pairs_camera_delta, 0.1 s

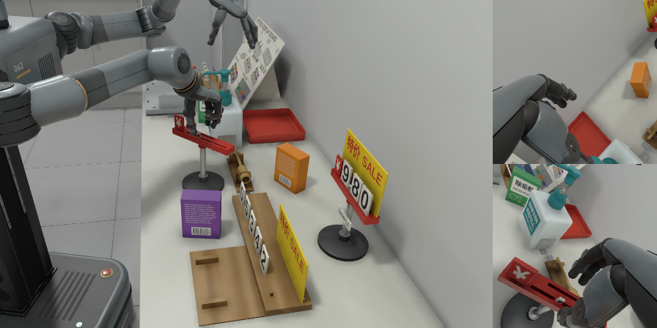R -115 -100 1087, -3 85 53, 64 -39 66, 44, tips 17 17 124, 26 77 125, 6 77 124, -13 40 67. L -41 -347 1185, -4 85 53, -100 -6 2, 96, tips 17 13 122, 29 -106 123, 6 -107 125, -18 -107 121. Camera 1483, 4 -85 -53

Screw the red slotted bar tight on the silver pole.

R: position x=+0 y=+19 z=+10 rotation rx=+0.4 ry=-3.8 rz=-1.8 grip=-9 thumb thumb_x=+0 thumb_y=+6 thumb_z=+0 index index_x=-1 index_y=-5 index_z=+0 middle middle_x=+0 middle_y=-5 middle_z=+0 ring ring_x=+0 ring_y=+0 ring_z=+0 | L: position x=+0 y=+0 z=+0
